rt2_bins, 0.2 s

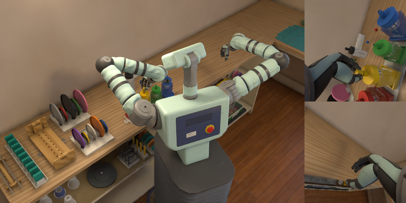R 484 -459 202, 1 0 -100, 99 -13 1, 30, tips 13 18 104, 20 61 105, 6 61 105. L 414 101 175, 2 32 -95, -100 -3 -4, 10, tips 13 -28 105, 21 -49 106, 6 -51 105. Base. Camera -902 561 1361, 68 -26 -68, -36 -93 0

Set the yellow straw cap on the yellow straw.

0 128 128 128 128 128 128 159 128 128 128 128 128 128 128 128 128 128 128 128 128 128 128 255 128 128 128 128 128 128 128 128 128 128 128 128
